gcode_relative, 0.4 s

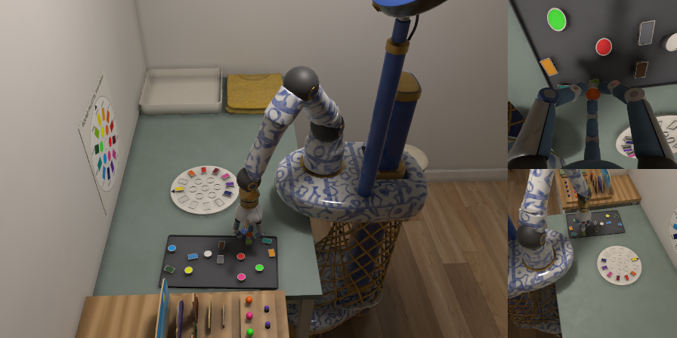R 329 234 64, 0 1 -100, 75 -66 0, 21, tips 0 -17 146, 16 9 147, -17 10 146. Base. Camera 347 1234 1262, -3 -74 -67, -100 4 0

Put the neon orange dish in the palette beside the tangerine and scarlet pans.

G91 G1 X48.5 Y-78.6 Z9.5 A-0.2 B0.0 C1.8 S6.6
